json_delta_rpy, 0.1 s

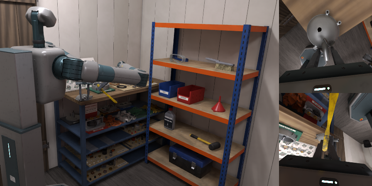R 611 17 975, -17 69 -71, -97 -23 0, 21. L 527 113 888, 0 0 -100, 74 -67 0, 46. Base. Camera -823 -1152 1470, 84 47 -28, 50 -86 4

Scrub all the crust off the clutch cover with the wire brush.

{"right": {"grip": 0.00}, "left": {"position": {"x": 0.3, "y": 1.3, "z": 10.8}, "rotation": {"roll": -0.2, "pitch": -0.6, "yaw": -1.0}}}
